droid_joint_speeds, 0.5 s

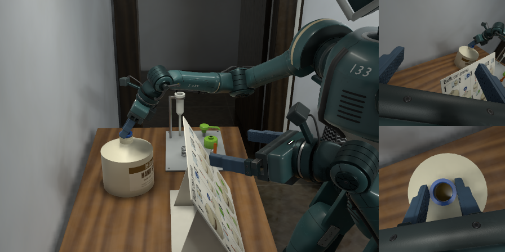R joints 35 48 -27 91 -144 79 37, 576 -410 189, 51 -18 -84, -32 -95 1, 40. L joints 18 39 13 130 -93 68 -17, 440 195 437, 60 -78 -19, -80 -60 -2, 110. Torso joints 415. Base. Camera 694 850 821, -22 -87 -44, -97 24 1

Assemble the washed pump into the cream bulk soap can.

[0.00, 0.00, 0.00, 0.00, 0.00, 0.00, 0.00, 0.54, 0.00, 0.00, 0.00, 0.00, 0.00, 0.00, 0.00, 0.00, 0.000, 0.000, 0.000, 0.000]
